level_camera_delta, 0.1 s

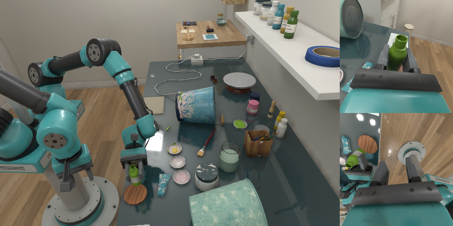R -304 532 408, 0 100 0, -90 0 -43, 43. L -165 628 480, 13 11 -98, -99 1 -13, 34. Camera 1490, -4 60 80, 100 6 0

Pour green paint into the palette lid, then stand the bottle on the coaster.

R500500500 L489525494494494502496
